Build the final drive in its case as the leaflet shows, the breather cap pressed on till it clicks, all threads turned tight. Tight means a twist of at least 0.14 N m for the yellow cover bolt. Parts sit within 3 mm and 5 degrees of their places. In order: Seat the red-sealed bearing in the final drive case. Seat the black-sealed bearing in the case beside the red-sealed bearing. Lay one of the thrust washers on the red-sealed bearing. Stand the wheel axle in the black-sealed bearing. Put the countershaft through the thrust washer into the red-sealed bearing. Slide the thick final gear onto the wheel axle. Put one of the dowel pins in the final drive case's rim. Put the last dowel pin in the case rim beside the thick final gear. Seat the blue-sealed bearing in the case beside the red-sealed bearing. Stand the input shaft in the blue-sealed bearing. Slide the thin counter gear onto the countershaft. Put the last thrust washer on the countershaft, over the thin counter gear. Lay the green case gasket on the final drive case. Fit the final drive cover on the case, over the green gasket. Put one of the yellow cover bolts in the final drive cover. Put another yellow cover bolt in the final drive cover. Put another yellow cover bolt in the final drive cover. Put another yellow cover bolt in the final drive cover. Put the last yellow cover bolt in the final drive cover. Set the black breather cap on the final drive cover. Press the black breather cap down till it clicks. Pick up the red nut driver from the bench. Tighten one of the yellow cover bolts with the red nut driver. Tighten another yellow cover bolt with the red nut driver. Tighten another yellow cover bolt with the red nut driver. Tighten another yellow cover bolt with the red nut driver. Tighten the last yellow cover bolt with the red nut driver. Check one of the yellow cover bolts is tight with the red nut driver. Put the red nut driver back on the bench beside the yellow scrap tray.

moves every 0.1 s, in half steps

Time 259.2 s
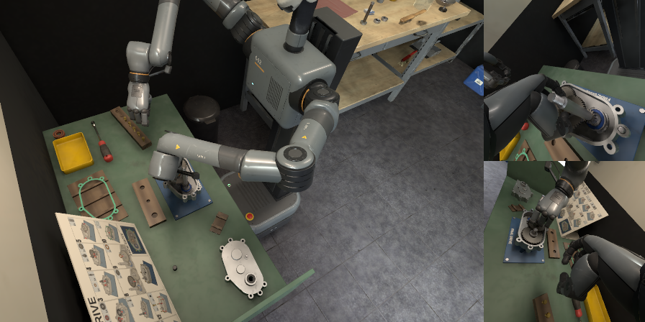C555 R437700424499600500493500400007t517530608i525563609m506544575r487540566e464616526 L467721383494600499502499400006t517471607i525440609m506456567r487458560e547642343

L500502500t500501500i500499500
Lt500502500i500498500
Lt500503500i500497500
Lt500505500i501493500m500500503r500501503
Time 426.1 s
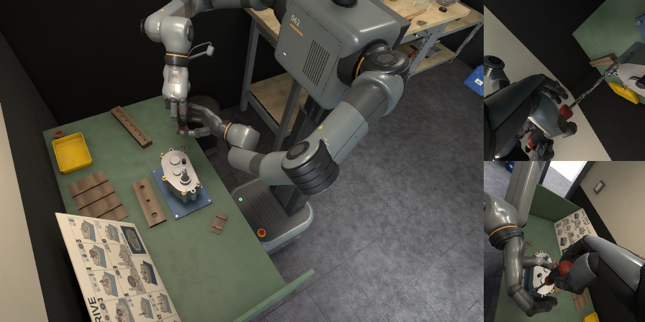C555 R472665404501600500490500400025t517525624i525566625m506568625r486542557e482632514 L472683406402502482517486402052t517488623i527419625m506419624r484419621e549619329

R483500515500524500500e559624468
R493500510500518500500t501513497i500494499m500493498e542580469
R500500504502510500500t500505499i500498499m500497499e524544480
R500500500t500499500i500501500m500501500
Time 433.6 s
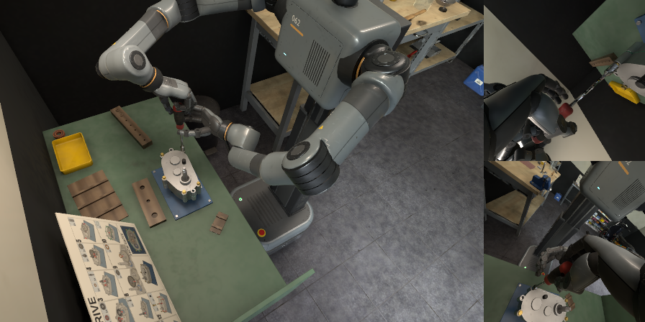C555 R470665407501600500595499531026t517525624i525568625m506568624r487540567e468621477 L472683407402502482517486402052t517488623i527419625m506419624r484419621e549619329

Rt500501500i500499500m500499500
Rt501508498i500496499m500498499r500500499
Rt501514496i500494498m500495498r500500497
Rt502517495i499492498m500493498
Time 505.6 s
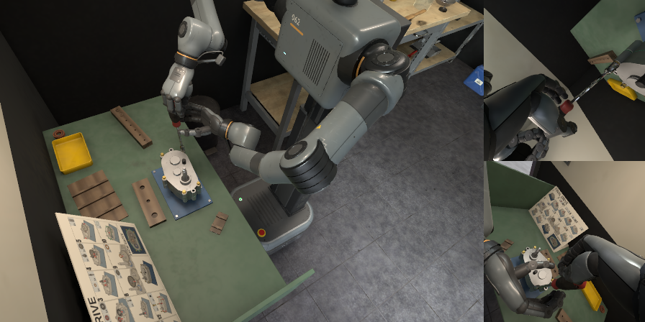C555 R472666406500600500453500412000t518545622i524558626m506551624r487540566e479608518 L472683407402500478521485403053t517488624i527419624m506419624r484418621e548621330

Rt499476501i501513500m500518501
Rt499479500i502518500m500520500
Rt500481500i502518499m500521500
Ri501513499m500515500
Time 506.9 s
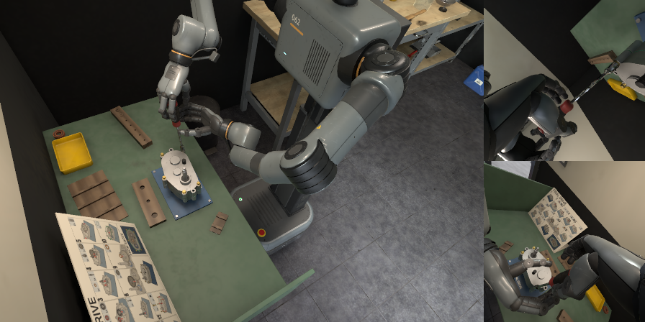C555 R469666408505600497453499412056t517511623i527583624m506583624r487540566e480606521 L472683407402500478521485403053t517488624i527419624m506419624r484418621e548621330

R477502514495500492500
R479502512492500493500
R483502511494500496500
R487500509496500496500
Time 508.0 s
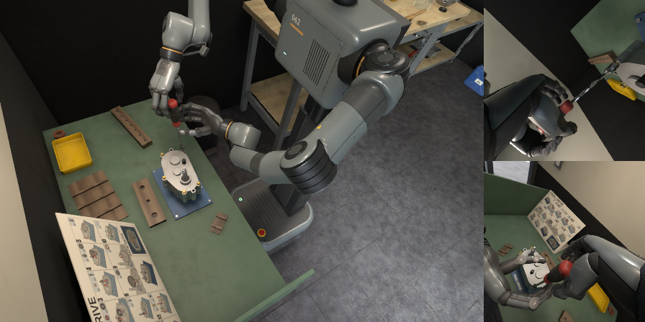C555 R465667410510599492453498412056t517511623i527583624m506583624r487540566e483603524 L472683407402500478521485403053t517488624i527419624m506419624r484418621e548621330

hold
hold
hold
Rt500506500i500495500m500496500
Rm500495500
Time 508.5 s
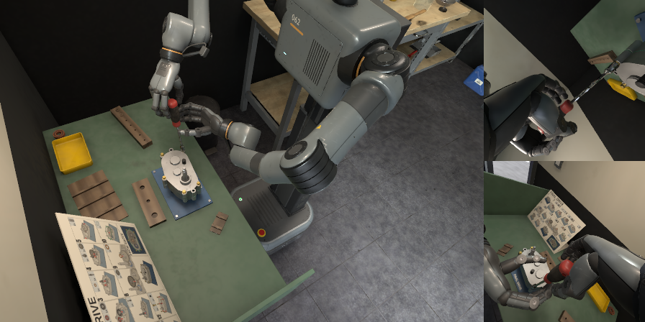C555 R465667410510599492453498412051t517513623i527581624m506581625r487540566e483603524 L472683407402500478521485403053t517488624i527419624m506419624r484418621e548621330

Rt500506500i500495500m500495500
Rt500504500i500495500m500495500
Rt500504500i500496500m500495500
Ri500496500m500495500
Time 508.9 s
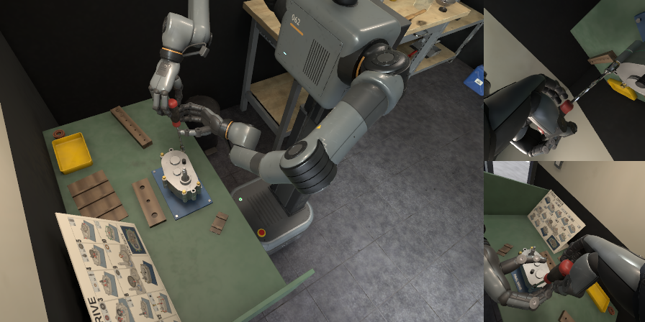C555 R465667410510599492453498412040t517518623i526575624m506575624r487540566e483603524 L472683407402500478521485403053t517488624i527419624m506419624r484418621e548621330

Rt500503500i500496500m500495500
Rt500503500i500496500m500495500
Rt500504500i500496500m500495500
Ri500496500m500495500
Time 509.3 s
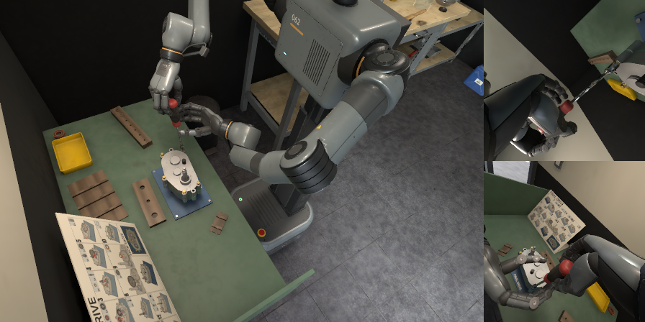C555 R465667410510599492453498412031t517522623i526570624m506569625r487540566e483603524 L472683407402500478521485403053t517488624i527419624m506419624r484418621e548621330

Rt500504500i500496500m500495500
Rt500504500i500496500m500495500
Rt500504500i500496500m500495500
Rt500504500i500496500m500495500
Rt500502500i500499500m500499500
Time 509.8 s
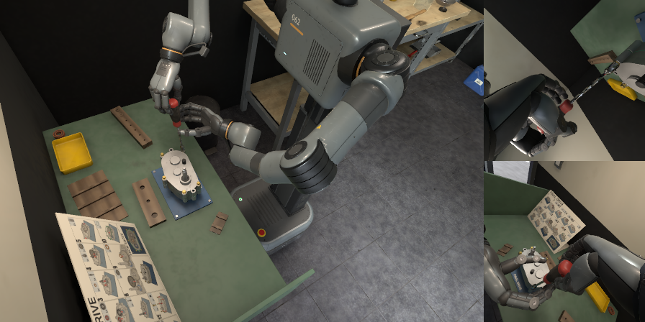C555 R465667410510599492453498412024t517524624i525566625m506563625r487540566e483603524 L472683407402500478521485403053t517488624i527419624m506419624r484418621e548621330

Rt501509498i500497499m500497498r500500498
Rt501516496i500495498m500495497r500500497
Rt501517496i499493498m500493497
Rt501517496i499492498m500492497r500500497
Rr500500497
Rt502516496
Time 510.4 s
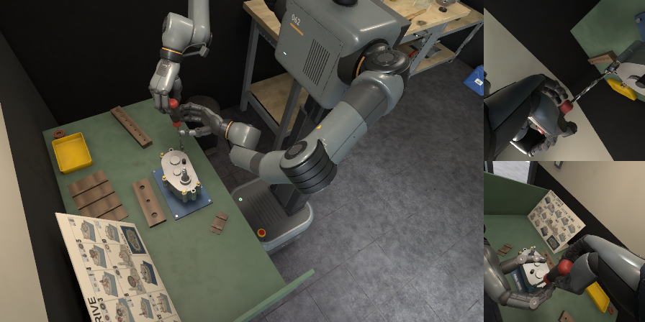C555 R465667410510599492453498412023t517526623i525567624m506564625r487540562e483603524 L472683407402500478521485403053t517488624i527419624m506419624r484418621e548621330

Rr500500497
hold
R502498498
R506498494502500502500r500501498
R511498491504500506500
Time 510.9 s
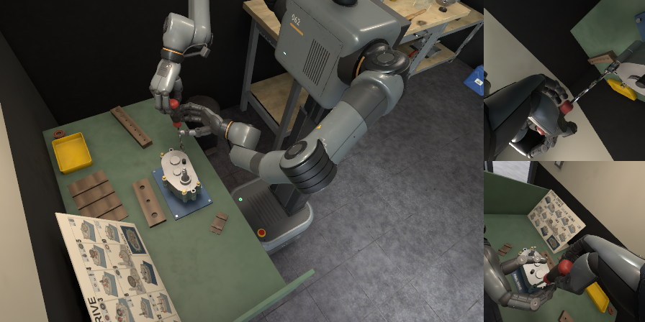C555 R465667410509599493453498412023t517526623i525567625m506564625r487541558e483603524 L472683407402500478521485403053t517488624i527419624m506419624r484418621e548621330

R515498489506500506500
R515498489508500507500r500501499
R515498487507500509500
R515498487505500508500
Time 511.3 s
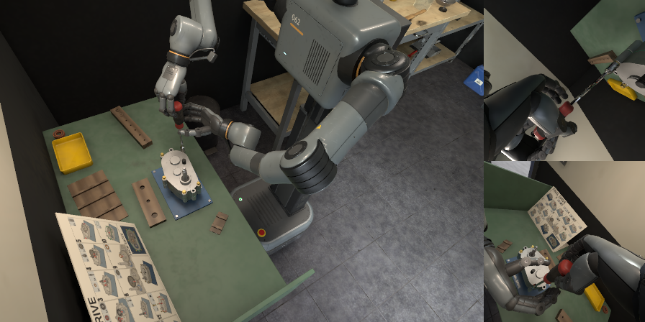C555 R468667407503600498453500412023t517526623i525567625m506564625r487542557e481606521 L472683407402500478521485403053t517488624i527419624m506419624r484418621e548621330

R513498491506500506500
R511498493504500504500
hold
Ri499493498m500492497r500501499
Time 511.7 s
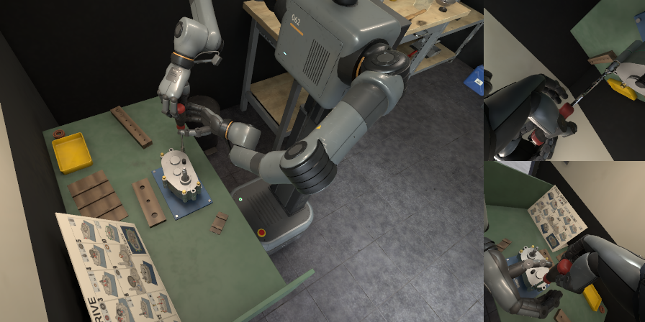C555 R470667406500600500453500412018t517529623i525565624m506562624r486542557e479608518 L472683407402500478521485403053t517488624i527419624m506419624r484418621e548621330

hold
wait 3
R500500500500502500500t502524492i499487496m500489495r500500501
R500500500500514500500t504535485i499482494m500484492
R500500500500526500500t504536485i498481494m500483492
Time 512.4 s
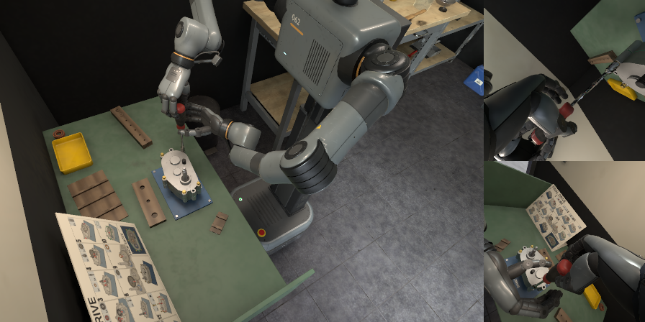C555 R470667406501600500449500414020t517528623i525566624m506562624r486543557e479609518 L472683407402500478521485403053t517488624i527419624m506419624r484418621e548621330

R500500500500532500500
R502500500502530500500r500500499
R502502500502518500500t506536484i498480493
Rt505530488i499484494m500485493
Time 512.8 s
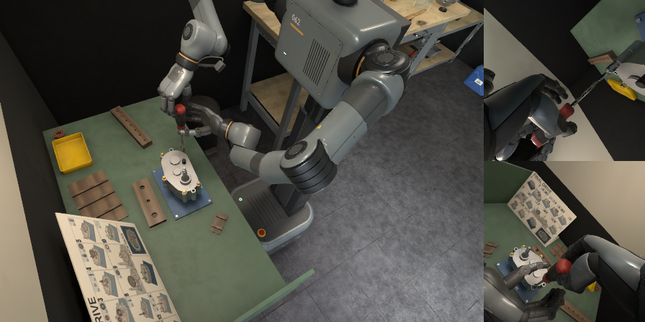C555 R470666406500600500433500426014t516532622i525564625m506560624r486543557e478612516 L472683407402500478521485403053t517488624i527419624m506419624r484418621e548621330

R500502500t505523491i499486495m500489495
R500502500500500500500t505526489i499484494m500487494
Rt506530487i498481493m500486493
Rt505526489m500493497
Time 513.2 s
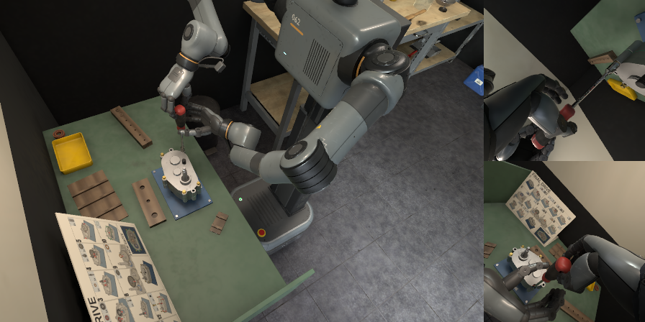C555 R470667406500600500433500426009t517534622i525566624m506553621r486543556e478613515 L472683407402500478521485403053t517488624i527419624m506419624r484418621e548621330

Rt504519493i499483494m500500501 L500500500500498500500t500498500i500502500m500502500r500502500
Rt504520492i498481494 L500498502500490500500t500494499m500501500
Rt505524490i498479493m500498499 L498498504500482500500t500496500i500502500m500502500
Rt505528488i498477492m500496498 L498500504500474500500t500496500i500502500m500501500r500503500
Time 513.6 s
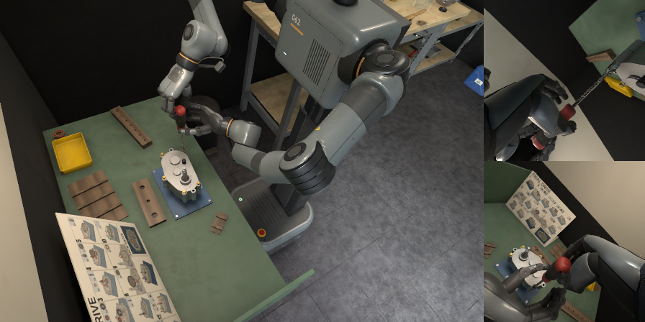C555 R470666406500600500433500426011t517533622i525568625m506553622r486543556e478612515 L472682407404500471528485405047t517484623i527420624m506420624r484420621e548623331

R500502502t505529487i498475491m500495497 L498500506500470500500t501489499i500506500m500504500r500505500
Rt506532486i498472490m500493498 L498500506500468500500t500498500i500504500m500504500e492544529
L500500504500468500500t500495499i500503500m500502500r500504500
L500502506500470500500t501487497i500506499m500502499
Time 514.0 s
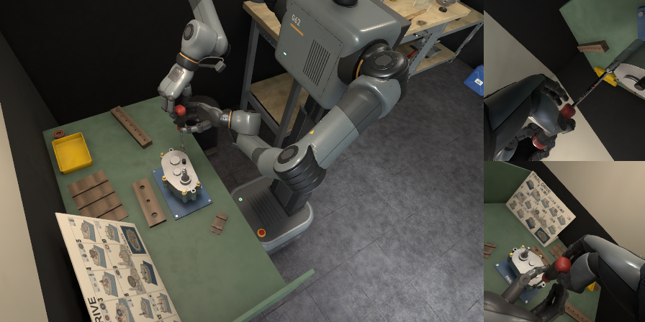C555 R470666406500600500433500426011t516533622i525568625m506552622r486543556e478612516 L471683407413500450549485414040t517480623i526425624m506424624r485425621e547633337

L500502506500476500500t501480496i499509499m500504499r500502500
L500500504500488500500t501483496i499507499m500503499
Ri498473490m500491495 L500498504500496500500t500505501i500497501m500501501r500499500
Rt506529486i498474491 Lt499508501r500499500
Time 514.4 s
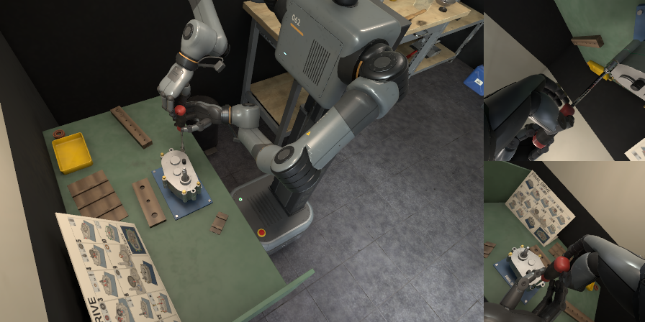C555 R469666406500600500433500426001t514538621i525566625m506546620r486543556e478612516 L472683406420500440559485421029t518474622i525432624m506426624r485426621e547637340

Lt498509501
Rt507529486i498473491m500495497 Lt498505501
Rt503516492i499486494m500496498 Lt499500500i500499500
Rt504512494i499489495m500497499 Lt500498500
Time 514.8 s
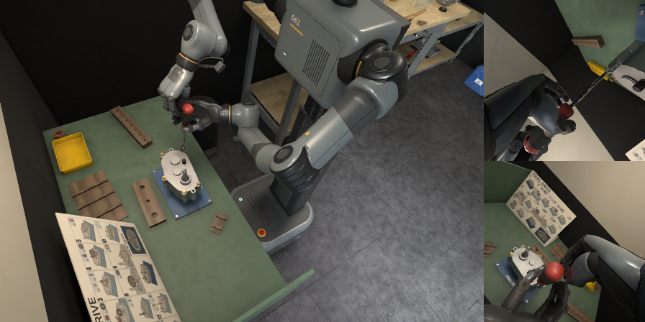C555 R470667406500600500433500426000t516554616i524552622m506541617r486543556e478613516 L471683407420500440559485421041t516483624i526426625m506426625r485426621e546638341

Rt503500500i500498499m500508504r500499502
Rt500476507i501516503m500526508r500497506
Rt498464507i503528502m500539508r500498506
Rt498463508m500537509r500499506 Lt500499500
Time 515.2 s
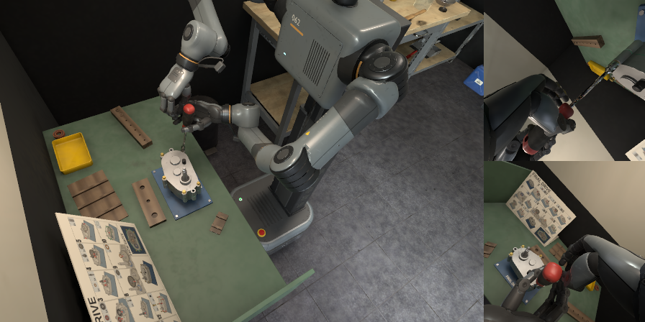C555 R470667406500600500433500426022t516531622i526572625m506568624r487540562e478613516 L471683407420500440559485421039t517482624i526426625m506426625r485426621e546638341

Rt500470503i502517500m500523502r500500506
Rt502484501
Rt502491500
Rt501498500
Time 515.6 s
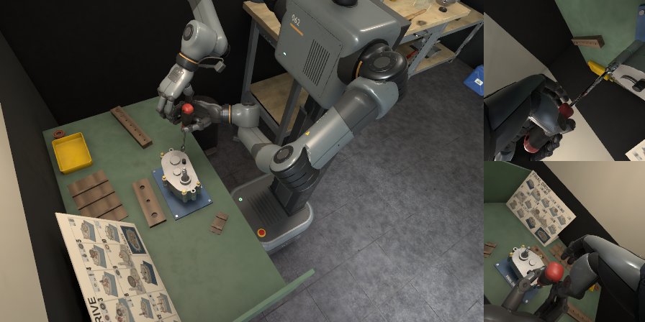C555 R470667406500600500433500426056t517510624i527583625m506583625r487540567e478613516 L471683407420500440559485421038t517481624i526426625m506426625r485426621e546638341

hold
R502500500
R506500498502500502500
R512500497502500506500
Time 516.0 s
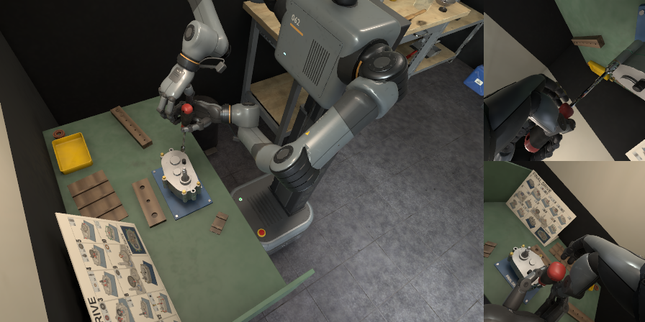C555 R471667406499600501433500426056t517510624i527583625m506583625r487540567e477613515 L471683407420500440559485421038t517481624i526426625m506426625r485426621e546638341

R517500493503500508500
R521500492505500510500
R521502490505500510500
R519502491503500510500e496534476
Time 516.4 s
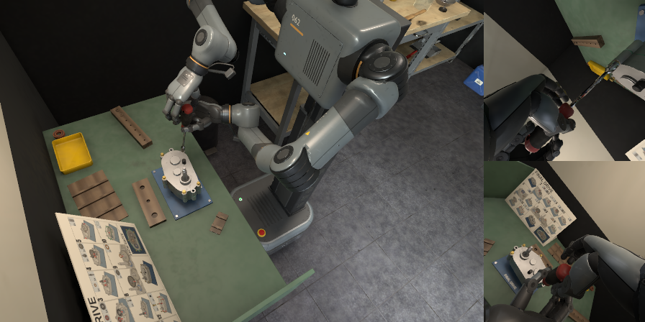C555 R475667404491600504433497426056t517510624i527583625m506583625r487540567e476616511 L471683407420500440559485421038t517481624i526426625m506426625r485426621e546638341

R515500493503500508500e499538484
R510500497e501526488
R506502498502500502500e500514494
hold
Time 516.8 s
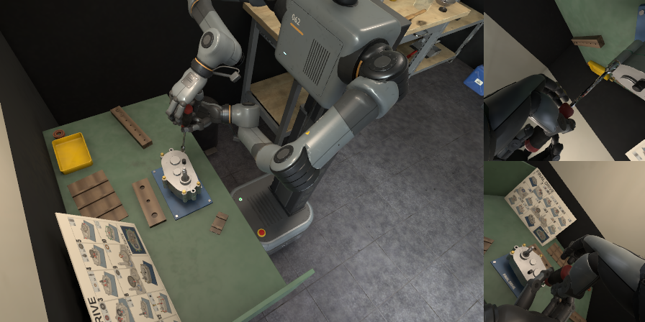C555 R476667404488599505433496426056t517510624i527583625m506583625r487540567e476622508 L471683407420500440559485421038t517481624i526426625m506426625r485426621e546637341

hold
hold
R506500498498496502500t500501500m500499500e518552505
R506498504494498502500t500505500i500498500m500497500r500500499e545604511
R503500512494500500500t500502500m500498500r500500499e561616513
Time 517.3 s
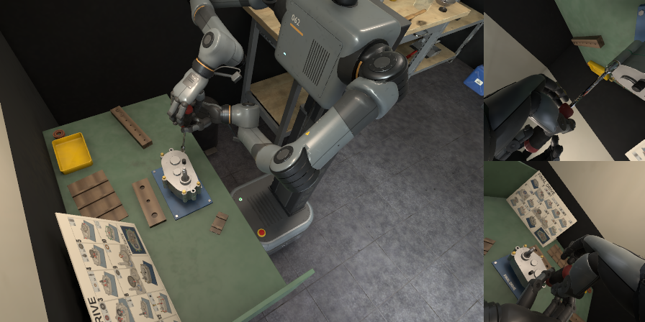C555 R477667404488599503434494425054t517512624i527583625m506582625r487540567e480633509 L471683407420501440559485421038t517481624i526426625m506426625r485426621e546637341

R501500514496502500500t500504500i500496500m500495500r500499500e562600507
R499502510498502502500t500501500i500499500m500499500r500500501e540558501
Rt500507499i500497499m500496499r500500499e516520501
Rt499501500i500498500m500498500r500501500
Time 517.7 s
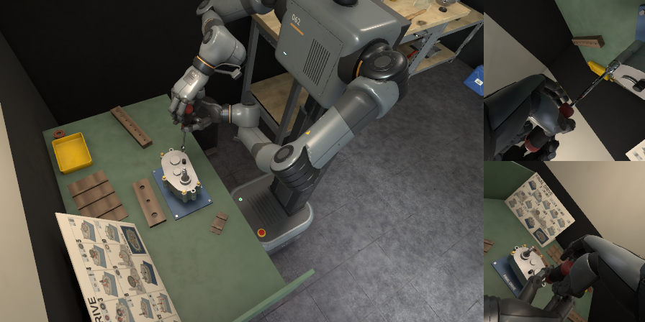C555 R477667406488599501433493426047t517515624i527580625m506579624r487540567e489647510 L472683407420500440559485421038t517481624i526426625m506426625r485426621e546637341

R498500498500500500500t500502500i500498500m500498500
R500500500t500506499i500496500m500496500r500500499
Rt500504500i500496500m500496500r500499500
Rt500504500i500495500m500495500
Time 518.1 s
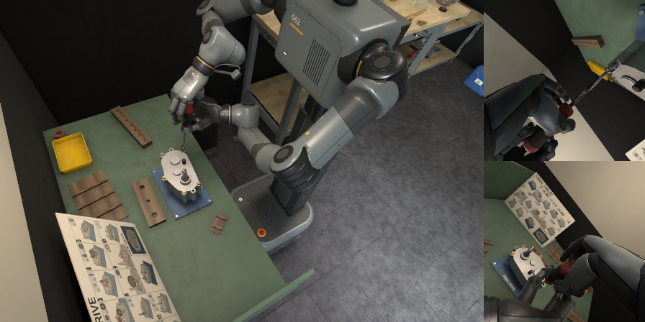C555 R477667406488599501433493426038t517521623i526575625m506574624r487540566e489647510 L471683407420500440559485421038t517481624i526426625m506426625r485426621e546637341

Rt500503500i500495500m500496500r500500501
Rt500503500i500495500m500495500
Rt500504500i500495500m500495500
Rt500503500i500495500m500495500
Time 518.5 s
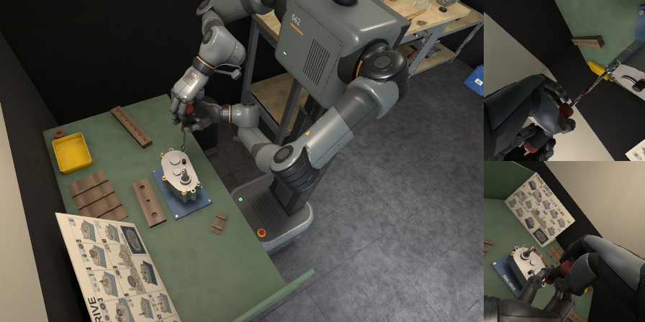C555 R477668406488599501433493426029t517524623i526570625m506569624r487540567e489647510 L471683407420500440559485421038t517481624i526426625m506426625r485426621e546637341

Rt500504500i500495500m500495500
Rt500504500i500495500m500495500
Rt500499500i500495500m500495500
R500500500i500495500m500498500
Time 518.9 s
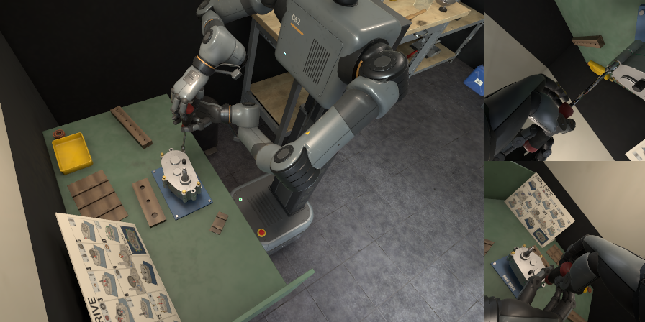C555 R477667406488599501433493426021t517526624i525564625m506563625r487540567e489647510 L472683407420500440559485421038t517481624i526426625m506426625r485426621e546637341

Rt500501500i500499500
Rt500509498i500499499m500498499r500500499
Rt501516497i500497499m500495498r500500497
Rt501517496i499492498m500492497
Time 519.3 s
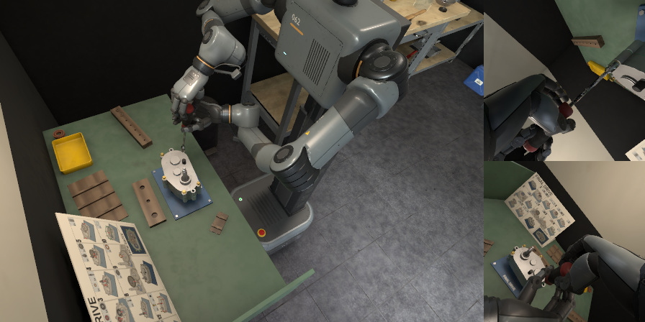C555 R477667406488599501433493426021t517526623i525563625m506563625r487540566e489647510 L471683407420500440559485421038t517481624i526426625m506426625r485426621e546637341

Ri499491497r500500497
Rm500490496r500500497
Rr500500497
Rr500500497
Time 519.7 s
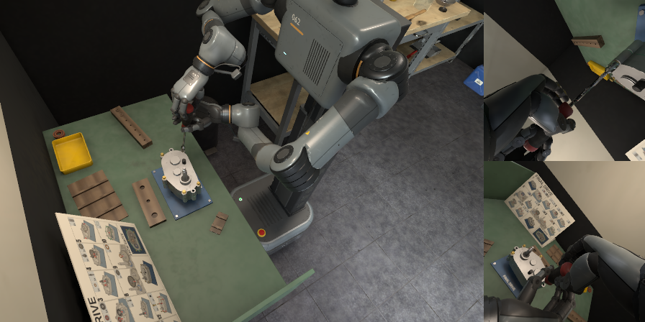C555 R477667406488599501433493426019t517527624i525562624m506563624r487540562e489647510 L471683407420500440559485421038t517481624i526426625m506426625r485426621e546637341

Rt502516496r500500497
R500502500i500495499
R494502500500500496500t501516496m500492497r500501497
R486500501499500492500
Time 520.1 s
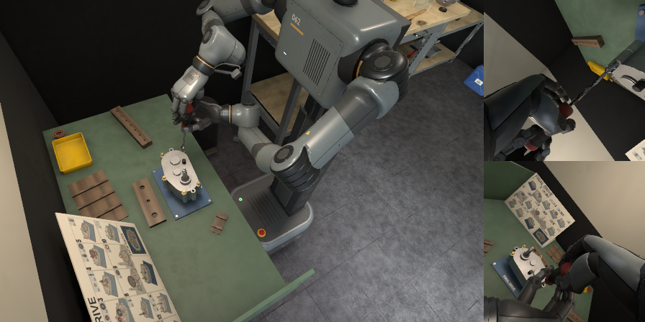C555 R477667406489599501433493426018t517528624i525561624m506563625r487541559e489647510 L472683407420500440559485421038t517481624i526426625m506426625r485426621e546637341

R480500502499500490500i499494498
R478500502501500488500r500501499
R478502500501500488500
R480502500499500490500 Lt500497500i500503500m500503500r500503500
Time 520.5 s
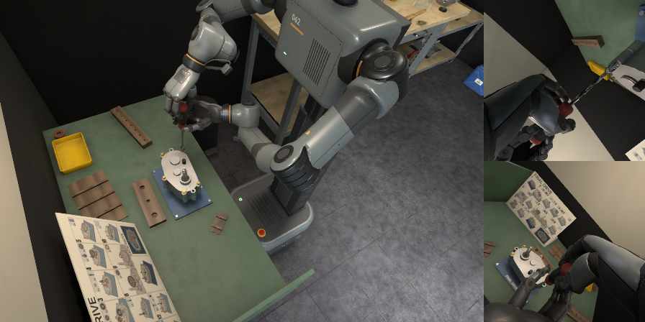C555 R472667406497600501433498426020t517527624i525562624m506564625r487542557e488645511 L472683407420500440559485421038t517481624i526426625m506426625r485426621e546637341

R486502501 Lt500495500i500505500m500505500r500505500
R492502501500500496500 Lt500495500m500505500
Lt500495500i500505500m500505500r500505500
Lt500495500i500501500m500505500r500505500
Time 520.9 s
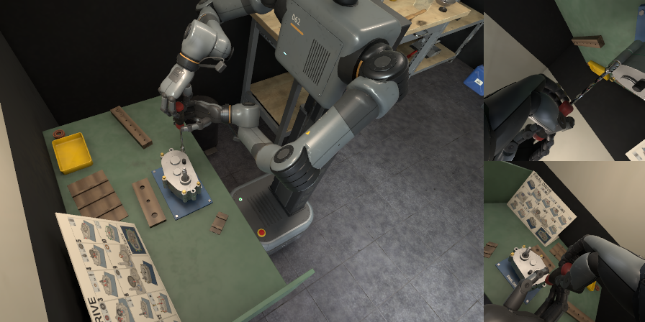C555 R470667406501600500433501426016t517530623i525560624m506564625r487542557e488645511 L472683407420500440559485421028t517476624i526430625m506431625r485431621e546637341

R500502500m500489496r500501500 Lt500496500i500499500m500505500r500505500
Lt500496500i500499500m500500499r500499500
Lt500495500m500499500r500499500
Rm500489496 Lt500495500
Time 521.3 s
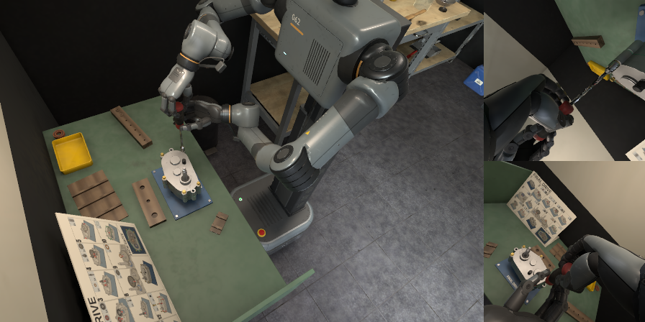C555 R471667406500600500433500426017t517529624i525560624m506564625r486543557e488645511 L471683407420500440559485421024t517471624i526429625m506432625r485431621e546637341

Rt502520494i499492498m500487495 Lt500496499i500503500m500502500r500502499
Rt504530487i499487495m500481491 Lt502483494i499512497m500507498r500503499
R500502500500502500500t504536483i499484494m500478489 L500500500500502500500t504471487i498519494m500511496r500505499
R500502502500508500500t504537482i499483493m500477488 L500500500500508500500t505464482i498523492m500513495r500506499
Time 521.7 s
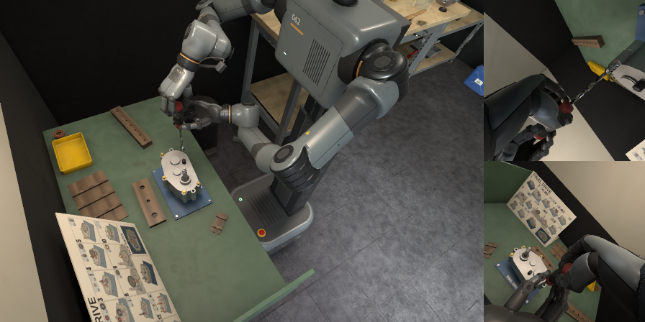C555 R470667406500600500433500426012t517532623i525558623m506564625r486543557e488645511 L471683407419500441558485420015t517465622i525432624m506434624r486432621e546637341

R500502502500516500500m500478489 L502500498500516500500
R500502500502526500500t504532484m500475489 L502498494500526500500t504470485r500506498
R498504500502534500500 L505498492502532502500i498522492e505450464
R498504502502538498500t504522488i499492497 L501498484502534502500t505473486i498523492m500514495r501508498
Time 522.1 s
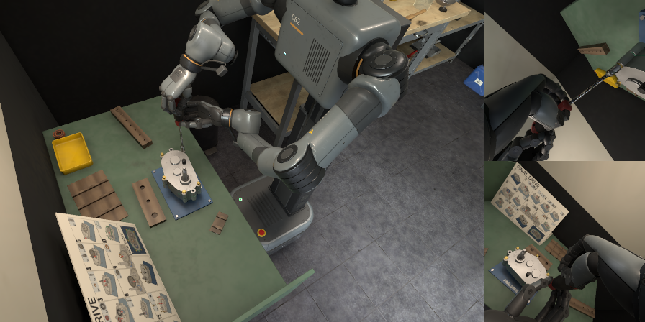C555 R470666406500600499421499439000t516554615i524550620m506553622r486543557e488648507 L472683409410500457543485411012t516460620i525431625m506432625r485429621e547631336

R500502502502538498500t504513493i499489496m500487493 L495498482500536500500r501507498
R502504500502538498500t504508496m500488494 L493498483500536500500t506472486
R502504500500538498500t504507497i499491497m500489495 L491496483502534502500i498523492
R502504502500534498500m500490496 L491496487502532502500m500514495
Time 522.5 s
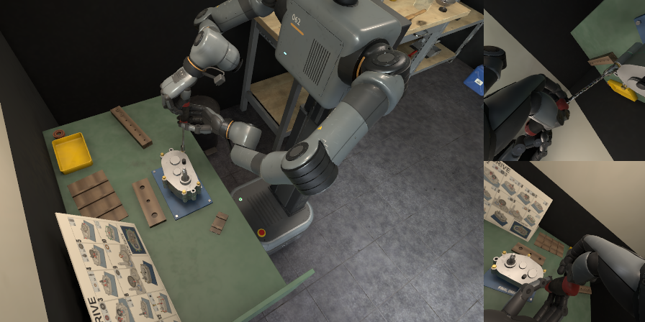C555 R470667406501600500407501463000t517561612i523543619m506545618r486543557e488651500 L472682407402500482518485403000t517449616i525442622m506441622r486434620e549620330

R500500500500528500500t504507497i499494498 L498500494500530500500t503486493i499512496m500506498e492458495
R502498500500520500500t504508496i499494497m500494497 L500500498500520498500t504488493i499513495m500505499r500502500
Ri499493497m500494497 Lt504487493m500505499r500502500
Rt504508495m500493497 L500500500500502500500t504486492i499514494m500506498r500502500
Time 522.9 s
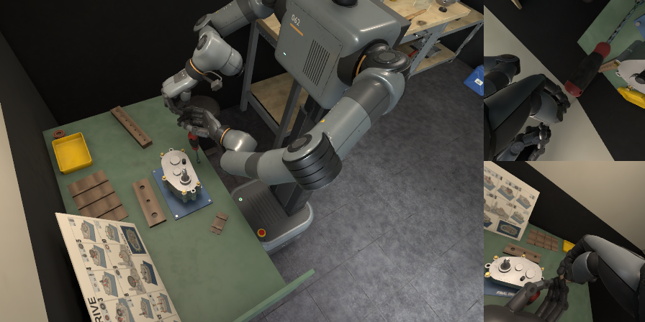C555 R470667406501600500403501477000t516562613i523542619m506542618r486543557e488654495 L472683407400501497503485401000t517445615i524443622m506444622r486437620e548614329

R500500500t504508495 Lt504485492i499515494m500506498r500502500
Rt504508495m500494496r500500499 Lt500515508i500497502m500498503r500500501
Rt503502500i500496497m500497498r500501498 Lt500514508i500499503m500500503r500502501
Rt501496504i500499498m500501500 Lt499513506i500500502m500501502r500502501
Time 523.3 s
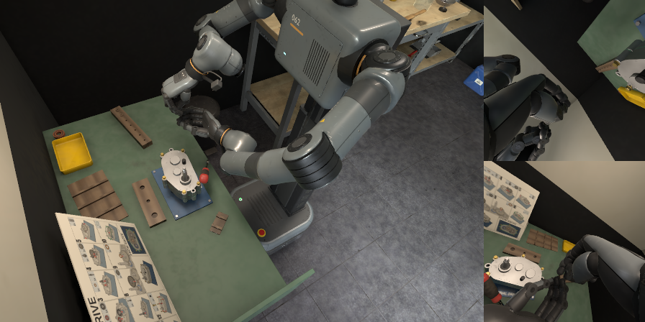C555 R470667406501600500403501477000t516561613i523542620m506542618r486543556e488654495 L472683407400500497503485401000t517449619i525440625m506444624r486438620e548614329

Rt500489508i500503500m500505502r500501498 Li500505501m500504501r500504501
Rt499482511i501507502m500509504r500501498 Lt499503501i499507500r500504500
Rt498477512i501508502m500510504r500500499 Lt501496498i499506498m500502499r501507500
Ri501507501r500499502 Lt503480491i499514493m500506496r501507500
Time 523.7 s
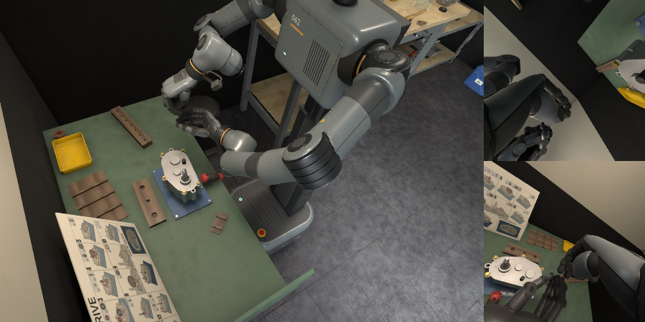C555 R470667406501600500403501477000t516564615i524547620m506546619r486543554e488653495 L472683407400500497503485401000t516458623i524446626m506447625r487443621e548614329

Rm500508503r500498504 Lt506466482i498520489m500510494
Rt497474509i500504500r500498505 Lt504472486i499517492m500509496
Ri500504500m500508503r500499504 Lt503482491i499512495m500506497
Rt496473510m500508503r500500503 Lt502491495i499508497m500504498
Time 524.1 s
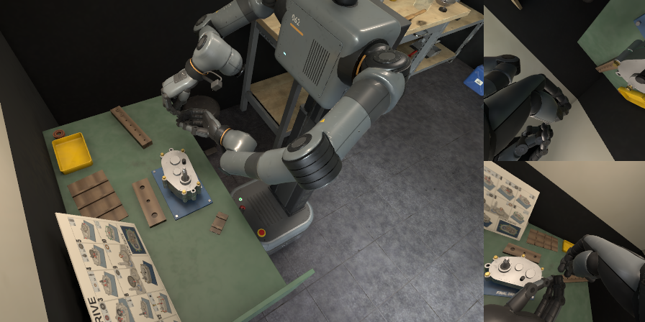C555 R470667406501600500403501477000t516565615i524548619m506547619r487541559e488653495 L472683407400500497503485401000t516452621i524446624m506447624r487449621e548614329

Rt496473510i501506501 Lt501499499i500503499m500502499
Rr500500501 Lt500504500i500500501m500500501
Rm500508503
Lt500502500
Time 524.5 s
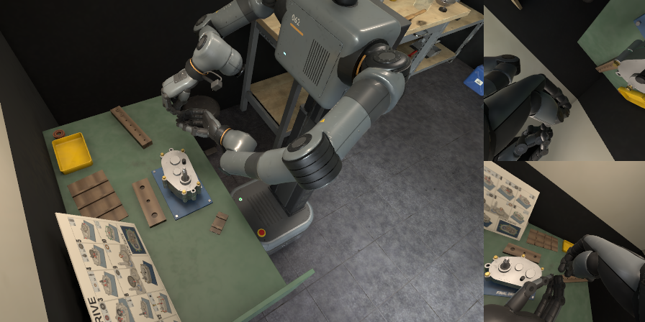C555 R470667406501600500403501477000t516566614i524547617m506547618r487541561e488653495 L472683407400500497503485401000t516456621i524445626m506447625r487449621e548614329

Li500501499
Lm500500499
Lt500499500
hold
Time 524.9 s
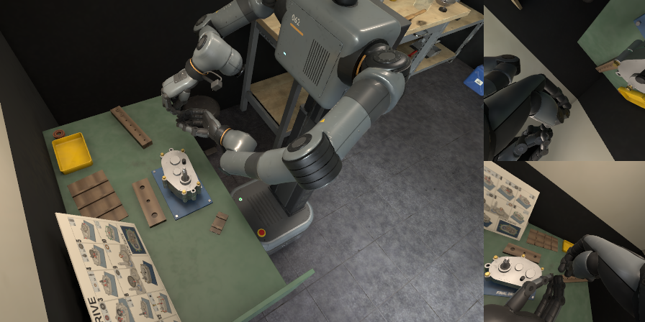C555 R470667406501600500403501477000t516566614i524547617m506547618r487541561e488653495 L472683407400500497503485401000t516457621i524446625m506447625r487449621e548614329

Rt496472511 Li500501500
Lm500501500
hold
hold
